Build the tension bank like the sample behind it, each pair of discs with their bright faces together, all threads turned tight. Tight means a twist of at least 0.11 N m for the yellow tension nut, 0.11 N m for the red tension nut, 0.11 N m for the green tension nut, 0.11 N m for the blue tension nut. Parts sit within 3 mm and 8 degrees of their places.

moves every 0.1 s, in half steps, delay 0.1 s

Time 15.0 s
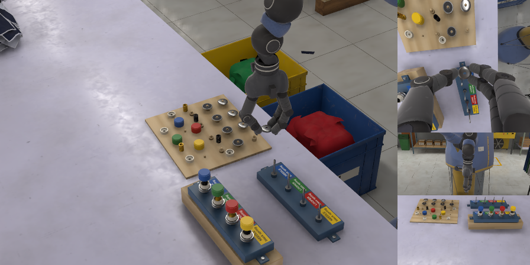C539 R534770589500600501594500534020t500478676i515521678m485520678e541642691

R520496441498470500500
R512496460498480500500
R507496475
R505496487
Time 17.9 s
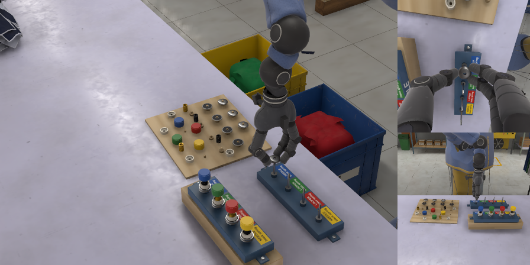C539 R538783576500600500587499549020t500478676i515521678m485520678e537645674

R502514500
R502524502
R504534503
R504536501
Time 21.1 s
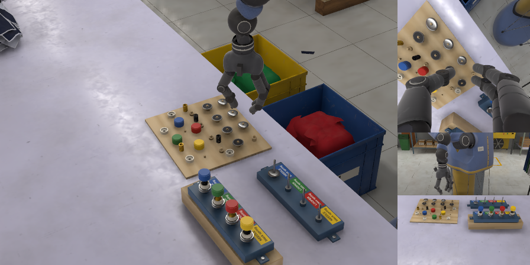C539 R520783636501600499594499467036t500470676i515529678m485528678e555643726

R504536503502506500500
R504524499
R502512500
hold
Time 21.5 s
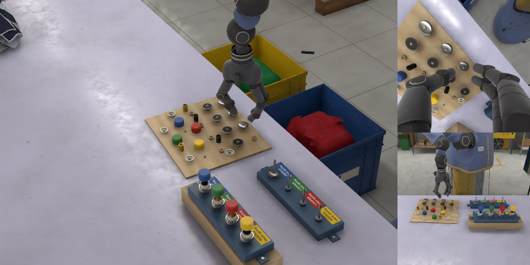C539 R520789636501600500594499466036t500470676i515529678m485528678e552646725

hold
hold
hold
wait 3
R500514500
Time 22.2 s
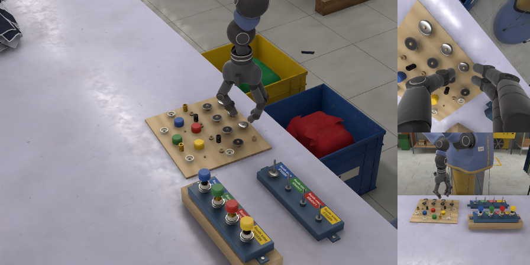C539 R520789636500600500594500466036t500470676i515529678m485528678e552646725

R500530500
R500536500
R502530500
R504522501
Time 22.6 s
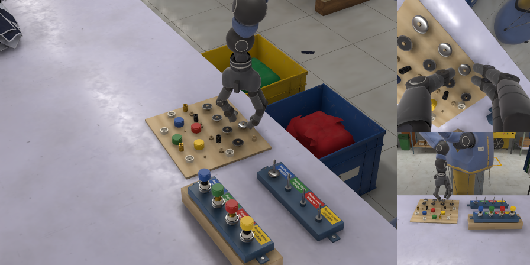C539 R519796635501600500594499466036t500470676i515529678m485528678e548651724

R506514501
hold
R502500500
Rt500504500i500495500m500496500
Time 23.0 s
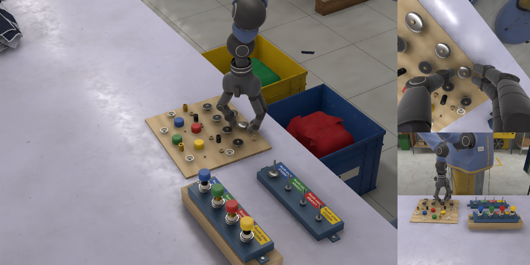C539 R520798635500600500594499466036t500470676i515529678m485528678e547652724

Rm500495500
Rt500504500i500495500m500495500
Rt500504500i500494500m500495500
Rt500504500i500495500m500495500
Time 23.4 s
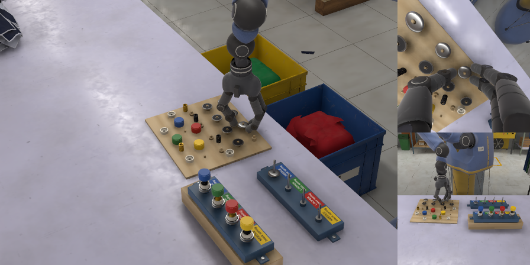C539 R519798635500600500594500466027t500474676i515523678m485523678e547652724

Rt500504500i500494500m500495500
Rt500499500i500499500m500495500
Rt500501500i500498500m500499500
Rt500505498i500496498m500497498
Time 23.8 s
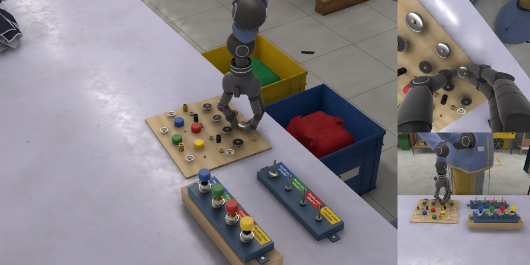C539 R520798635500600500594500466023t500475677i515521679m485520679e547652724

Rt500509497i500493497m500495498
Rt500511497i500492497m500493498
Rt500510497m500494498
hold
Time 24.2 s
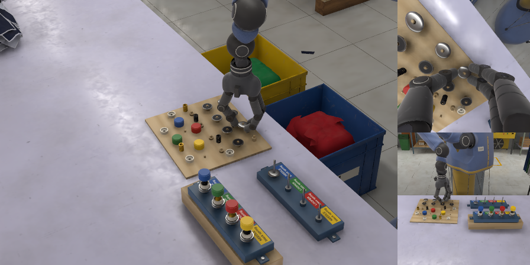C539 R519798635500600500594500466020t500477676i515520678m485519678e547652724

hold
R504490501
R502480500
R502462502
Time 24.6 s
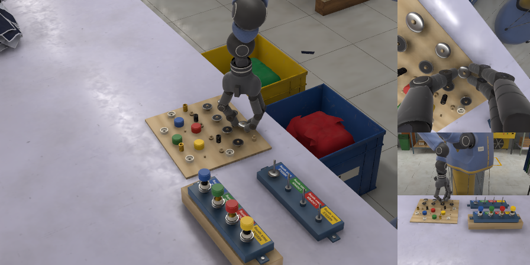C539 R520797635500600500594500466020t500477676i515520678m485519678e547651724

R502440500
R500406498500498500500e540450506
R493378493500496500500e551438502
R485364483500496500500e548438493
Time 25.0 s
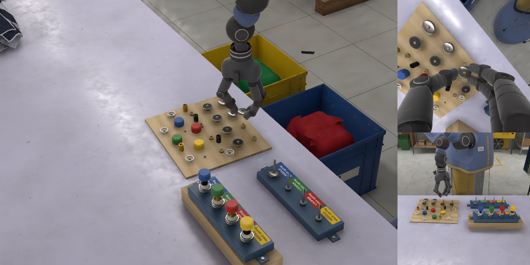C539 R519779635500600500594500467020t500477676i515520678m485519678e556641726

R474370468500496500500e535446476
R449404439500496500500e499464443
R430444413500494500500e457500418
R426478402500494498500e439520408
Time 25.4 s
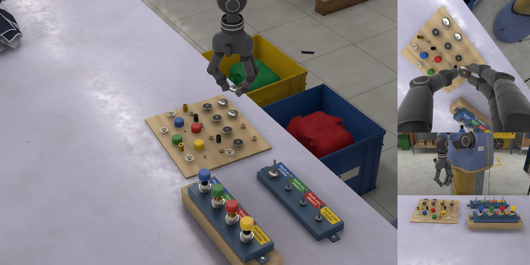C539 R509758623500600500596500470020t500477676i515520678m485519678e558633716

R433494403500492500500e432534413
R447498406500490502500e425556428
R463496407500488502500e430562433
R474496407498486502500e443550426
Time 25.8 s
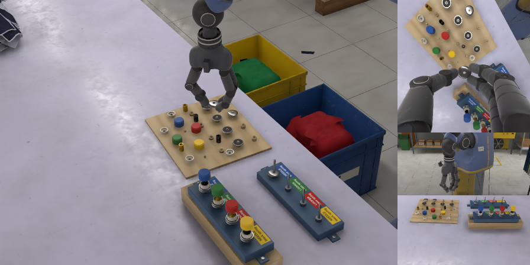C539 R497758602501600501597499477020t500477676i515520678m485519678e544641699

R496494395498480502500e465518409
R526494381498472502500
R564496384500464502500
R599496403498460502500
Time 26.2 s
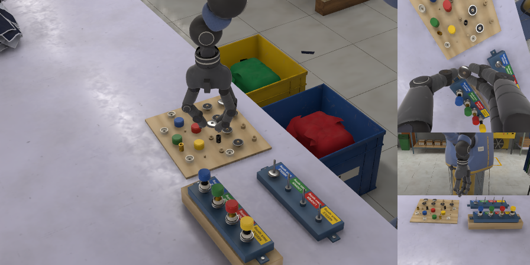C539 R502758579500600501600500496020t500477676i515520678m485519678e541640678

R622494428496456501500
R635494447496454499500
R638502460498454500500
R639514468498456500500
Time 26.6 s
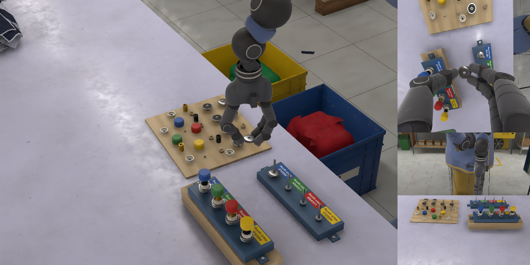C539 R531759565499600501595501532020t500477676i515520678m485519678e545634670

R614540478498462498500
R576568486498472498500
R540578496498482498500
R518564502
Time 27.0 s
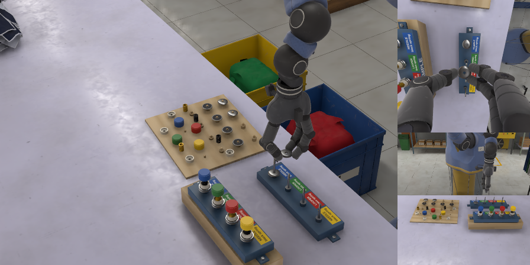C539 R545771562499600501588500548020t500477676i515520678m485519678e544636662

R507542504
R505526503
R505516503
R504510503
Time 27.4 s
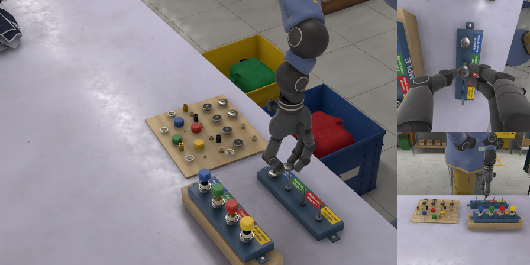C539 R546778562500600500587500549020t500477676i515520678m485519678e542639660

R502508502
R502506500
R504504501
R504502501
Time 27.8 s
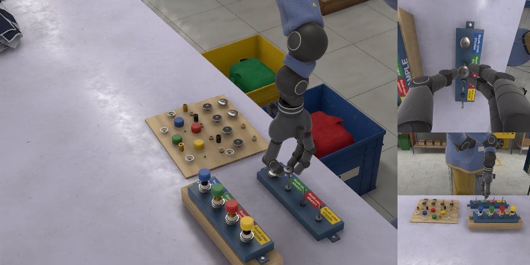C539 R546780562500600500587500549020t500477676i515520678m485519678e541640660

hold
R502498502
hold
hold
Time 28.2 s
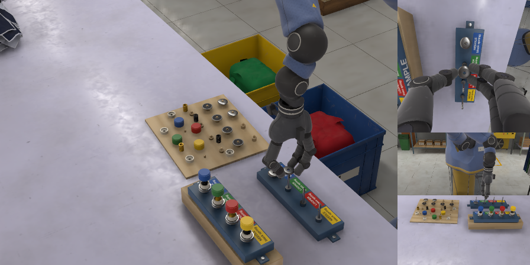C539 R545781562500600500587500549020t500477676i515520678m485519678e541640660

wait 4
R504502499
R507506497
R506506499
R504504501500498500500
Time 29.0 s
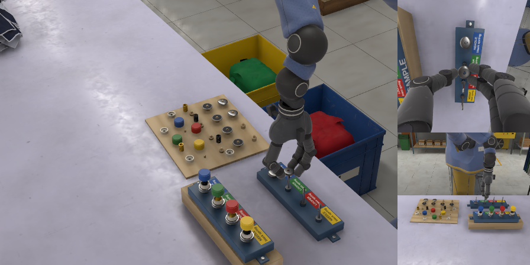C539 R546782562500600500587500549020t500477676i515520678m485519678e540640659

R504504503
R502506500
R502514500
R502524500
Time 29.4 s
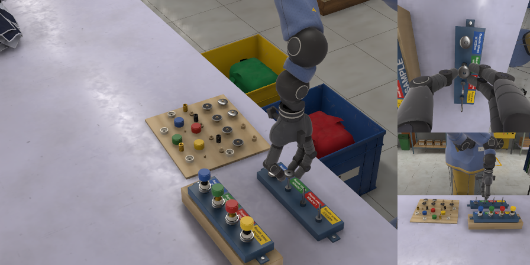C539 R546784562500600500587500550020t500477676i515520678m485519678e540641658

R504532501
R502536502
R502532502
R504524501t500507498i500494498m500496499
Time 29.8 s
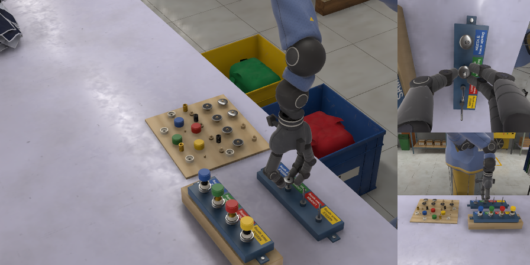C539 R546791562500600500587499550020t500477676i515520678m485518678e538645655

R504512501t500502499i500498499m500499499
R504506501t500499500i500501500m500501500
Rt500498500i500502500m500502500
Rt500497500i500503500m500503500
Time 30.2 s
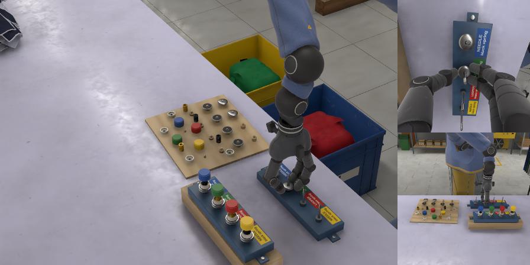C539 R546794562500600500587500550023t500476676i515522678m485519678e537646654

Rt500496500i500504500m500504500
Rt500494500i500506500m500508500
R502498502t500497500
hold
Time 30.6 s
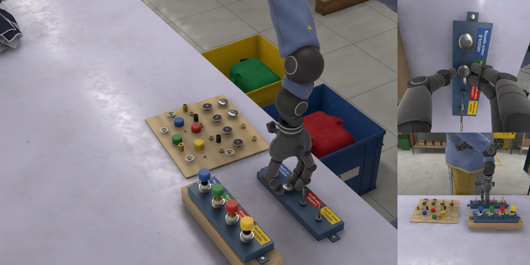C539 R546794562500600500587500550035t500470676i515527678m485526678e537646654

R502492500
R504468501500502500500
R504440501
R504420501500504502500
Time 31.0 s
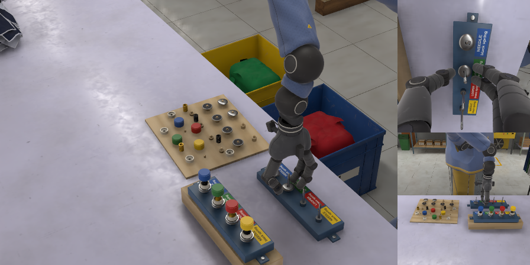C539 R546791562501600500587499549036t500470676i515529678m485528678e538644657

R502408502500506502500
R493392503500510500500
R478384508500514498500
R447400518502524498500
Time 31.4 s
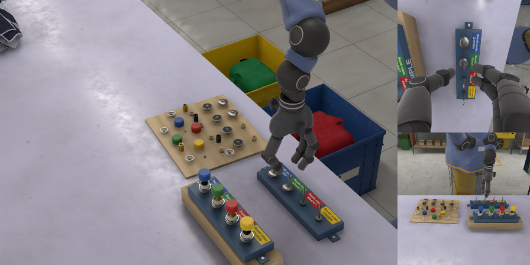C539 R544767562500600499590500543036t500470676i515529678m485528678e544635666

R414428532502534500500
R388462543502538500500
R378488551502540500500
R382500562502540500500
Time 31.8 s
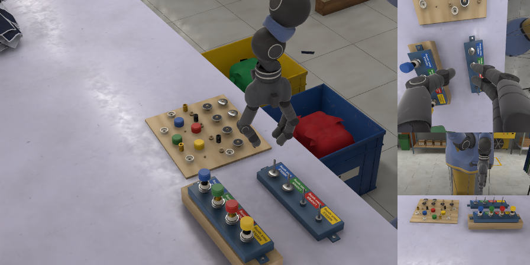C539 R526758569501600499598499522036t500470676i515529678m485528678e544636675

R387500576502540502500
R401498590502538502500
R416498604502536502500
R441500615502530502500e508510573
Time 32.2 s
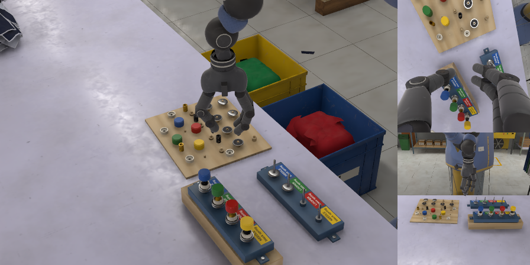C539 R502758585501600499600499493036t500470676i515529678m485528678e541642689

R463502623502526502500e533480570
R492498625504522503500e555452562
R510496622504518503500e554460568
R526496615502514500500e543484580
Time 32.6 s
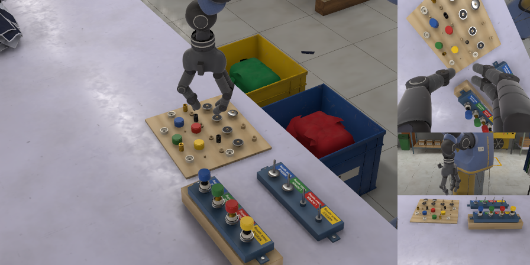C539 R496758610500600499597500476036t500470676i515529678m485528678e551636706

R537500611502510500500
R546502607502508500500
R556506607502508500500
R561518602502508498500
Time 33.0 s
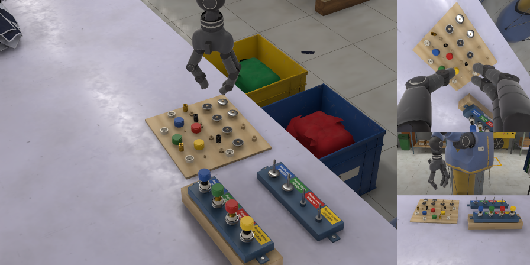C539 R503758634500600499595500468036t500470676i515529678m485528678e562636727

R553558582
R538594554
R521606529
R510592512
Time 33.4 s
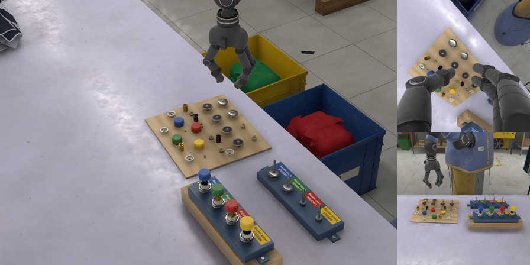C539 R512773650500600500594500465036t500470676i515529678m485528678e562643737

R506568501
R506546499500498502500
R506528501
R504518501
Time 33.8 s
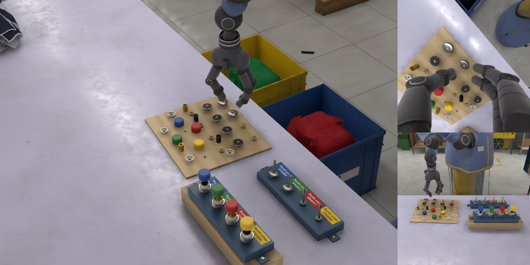C539 R513787650500600500594500466036t500470676i515529678m485528678e557648736

hold
hold
hold
hold
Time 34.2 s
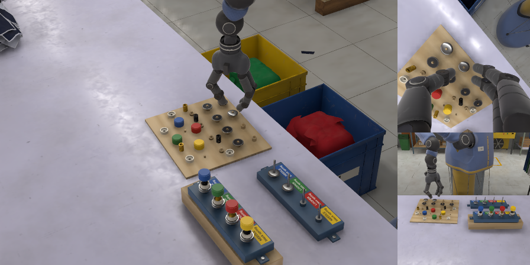C539 R513789650500600500594500466036t500470676i515529678m485528678e556649736

R502514502
R501530504
R501536504
R502530502e484516491
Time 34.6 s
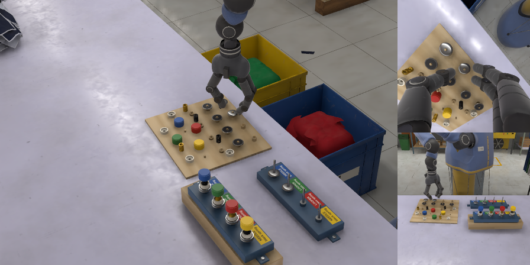C539 R512795651500600500594500466036t500470676i515529678m485528678e554652736

R504522501
R504514501
R504506501
hold
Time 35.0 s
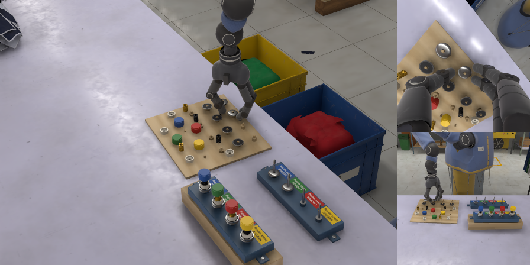C539 R512798651500600500594500466036t500470676i515529678m485528678e553653735

hold
Rt500504500i500494499m500496500
hold
Rt500504500m500496500
Rt500504500i500496500m500496500
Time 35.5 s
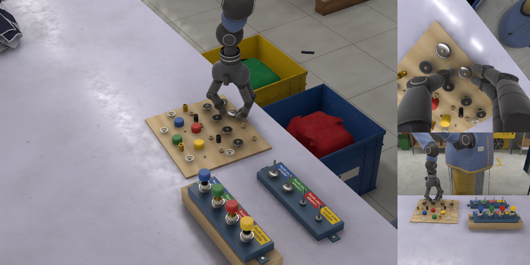C539 R512798651500600500594500466030t500473676i515524678m485525678e552653735

Rt500504500i500496500m500496500
Rt500504500m500496500
Rt500504500i500496500m500496500
Rt500499500i500501500m500499500
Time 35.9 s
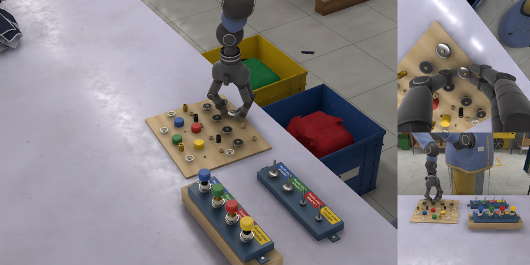C539 R512798651500600500594500466023t500476677i515521678m485521678e553653735

Rt500503499i500498499m500498499
Rt500507497i500495498m500496498
Rt500510497i500492498m500494498
Ri500493498m500494498
hold
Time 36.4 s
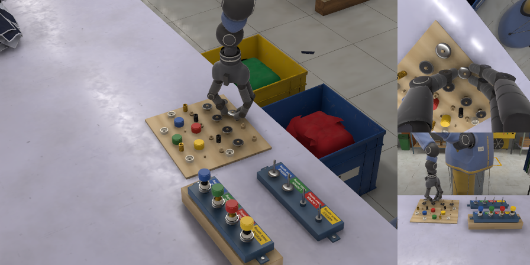C539 R512798651500600500594500466021t500477676i515520678m485521677e552653735

Rm500493498
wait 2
R502492500
R502482500
R502464500
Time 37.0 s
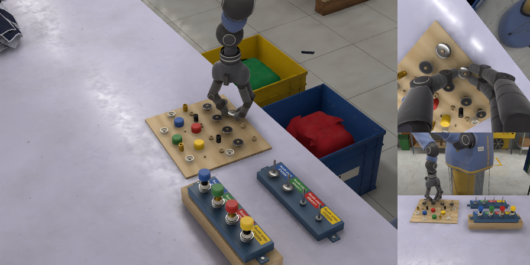C539 R512797651500600500594500466021t500477676i515520678m485521677e553652735

R502444500
R500412498
R499386494
R493370482
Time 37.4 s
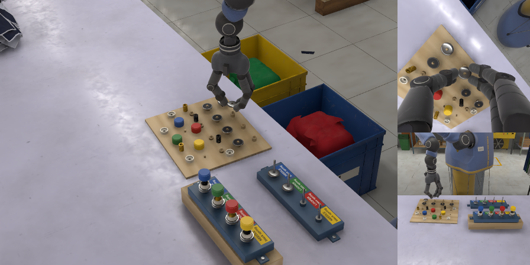C539 R512784650500600500594500466021t500477676i515520678m485521677e561644736

R484372466
R466396436500498498500e494464446
R455432409500494498500e463478417
R452468395500492498500e441500409
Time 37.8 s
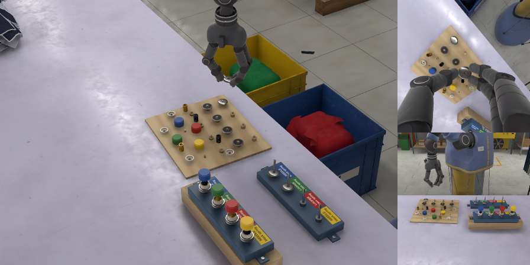C539 R506759638500600500595500468021t500477676i515520678m485521677e562636727

R456490393500490500500e429524417
R464498395500490502500
R473496397500490502500
R482494395498488502500
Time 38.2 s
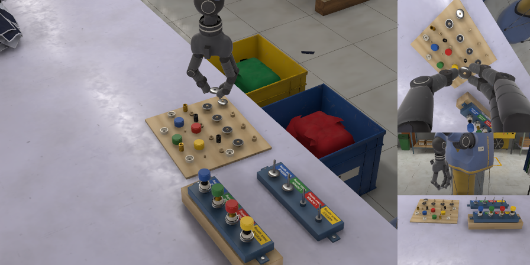C539 R498758615500600501597500475021t500477676i515520678m485521677e550638708

R493494389498484502500
R502496384498482502500e461516407
R520496380498478502500e460526413
R538498379498474502500e468522414
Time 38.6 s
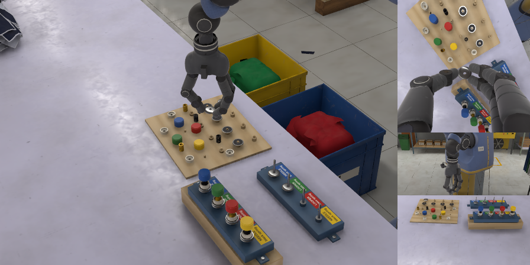C539 R497758594500600501599500486021t500477676i515520678m485521677e543639687

R564494384498472502500e486502414
R583492392498470502500
R601492404496466499500
R612494416496466499500
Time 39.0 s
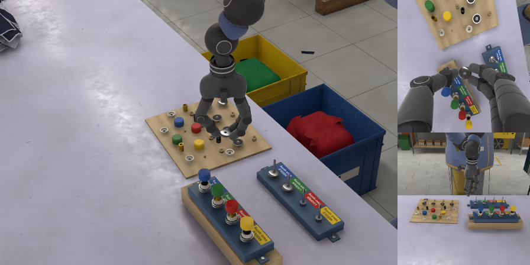C539 R514758567500600501599500510021t500477676i515520678m485521677e544636669

R620496428498466500500
R626496439498464500500e503500452
R627506448498464498500e490516459
R621524457498466498500e490516455
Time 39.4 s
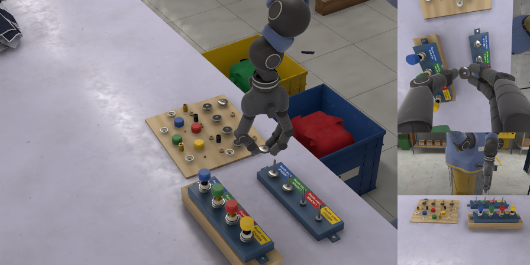C539 R539759553499600501594500535021t500477676i515520678m485521677e546634658

R594548468498472500500
R563570480498480500500
R532572492498488498500
R512558500
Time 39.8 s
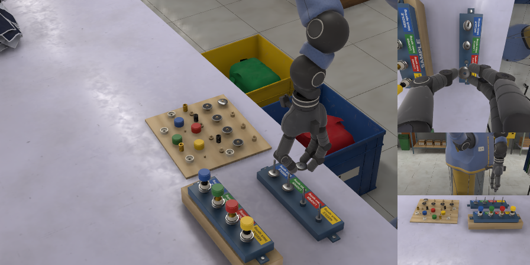C539 R553770548499600501587500549021t500477676i515520678m485521677e545637648

R504536503
R503522505
R504514503
R504510501
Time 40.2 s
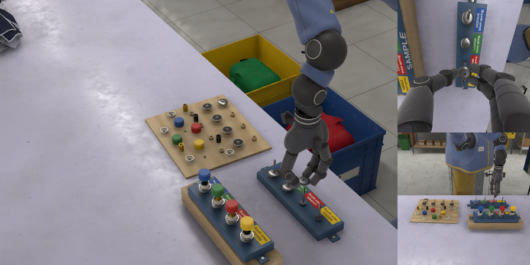C539 R554779548500600500587500550021t500477676i515520678m485521677e542640647

R502508500
R502506500
hold
R504500503
